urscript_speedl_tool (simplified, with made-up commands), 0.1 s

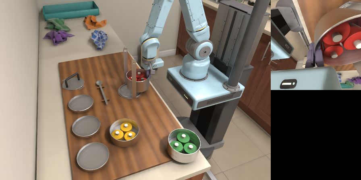R 66 617 893, 1 100 0, -94 1 -35, 2. Base. Camera 1544, 0 62 78, 100 0 0

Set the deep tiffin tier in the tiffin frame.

speedl(in_tool([-0.001, 0.030, 0.004, -0.05, 0.01, -0.05]), a=5)
rq_move(255)
set_base([0.000, 0.000, 0.00])
